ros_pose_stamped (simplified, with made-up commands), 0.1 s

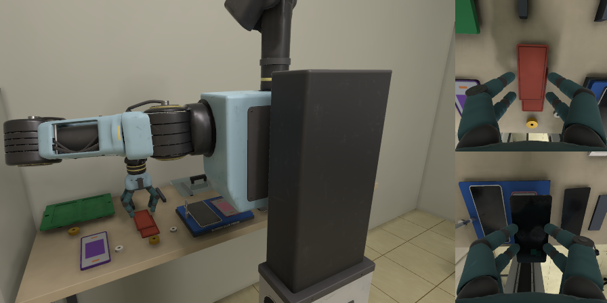R 332 -21 932, 0 -1 -100, 4 -100 1, 39, tips 19 -28 131, 19 28 131, -19 28 131, -19 -27 131. L 412 275 850, 0 0 -100, 7 -100 0, 50, tips 19 33 131, 19 -33 131, -19 -33 131, -19 33 131. Base. Camera -414 345 1267, 87 -42 -27, -44 -90 -1
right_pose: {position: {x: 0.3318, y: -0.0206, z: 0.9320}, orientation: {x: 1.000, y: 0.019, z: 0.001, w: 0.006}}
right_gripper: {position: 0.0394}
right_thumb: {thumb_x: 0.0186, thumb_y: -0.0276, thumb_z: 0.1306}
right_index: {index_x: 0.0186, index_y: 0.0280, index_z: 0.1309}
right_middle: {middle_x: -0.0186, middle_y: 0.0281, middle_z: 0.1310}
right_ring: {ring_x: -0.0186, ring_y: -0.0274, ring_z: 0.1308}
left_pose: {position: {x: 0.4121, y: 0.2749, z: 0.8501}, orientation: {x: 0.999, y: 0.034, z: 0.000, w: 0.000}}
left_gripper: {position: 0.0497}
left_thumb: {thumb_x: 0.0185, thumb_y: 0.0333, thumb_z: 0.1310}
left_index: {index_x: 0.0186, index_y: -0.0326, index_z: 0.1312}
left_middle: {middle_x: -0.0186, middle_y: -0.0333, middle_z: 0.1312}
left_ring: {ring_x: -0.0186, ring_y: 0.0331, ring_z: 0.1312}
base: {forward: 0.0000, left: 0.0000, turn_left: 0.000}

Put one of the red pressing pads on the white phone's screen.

right_pose: {position: {x: 0.3299, y: -0.0046, z: 0.9005}, orientation: {x: 1.000, y: 0.020, z: 0.002, w: 0.001}}
right_gripper: {position: 0.0244}
right_thumb: {thumb_x: 0.0186, thumb_y: -0.0201, thumb_z: 0.1295}
right_index: {index_x: 0.0186, index_y: 0.0157, index_z: 0.1285}
right_middle: {middle_x: -0.0186, middle_y: 0.0159, middle_z: 0.1284}
right_ring: {ring_x: -0.0186, ring_y: -0.0158, ring_z: 0.1284}
left_pose: {position: {x: 0.4121, y: 0.2747, z: 0.8501}, orientation: {x: 0.999, y: 0.034, z: 0.000, w: 0.001}}
left_gripper: {position: 0.0496}
left_thumb: {thumb_x: 0.0185, thumb_y: 0.0328, thumb_z: 0.1309}
left_index: {index_x: 0.0186, index_y: -0.0325, index_z: 0.1312}
left_middle: {middle_x: -0.0186, middle_y: -0.0325, middle_z: 0.1312}
left_ring: {ring_x: -0.0186, ring_y: 0.0336, ring_z: 0.1311}
